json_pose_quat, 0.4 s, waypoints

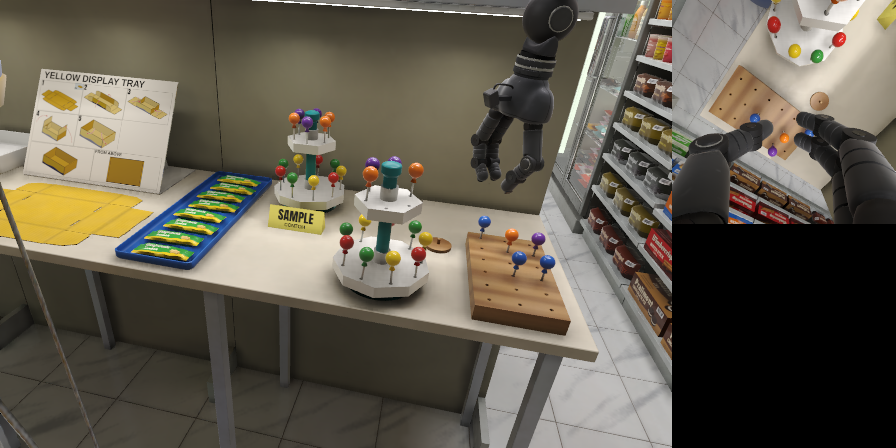R 294 -880 186, 5 5 -100, 98 20 5, 28, tips 0 -26 176, 15 25 178, -15 25 178. Base. Camera -384 -432 464, 87 -19 -46, -19 -98 5
{"arm": {"position": [0.294, -0.880, 0.186], "rotation": [0.002, 0.633, 0.773, 0.034], "gripper": 0.028, "thumb": [0.000, -0.026, 0.176], "index": [0.015, 0.025, 0.178], "middle": [-0.015, 0.025, 0.178]}, "base": [0.000, 0.000, 0.000]}

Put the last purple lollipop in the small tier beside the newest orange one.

{"arm": {"position": [0.299, -1.009, 0.080], "rotation": [0.003, 0.763, 0.647, 0.003], "thumb": [0.000, -0.025, 0.176], "middle": [-0.015, 0.024, 0.177]}}
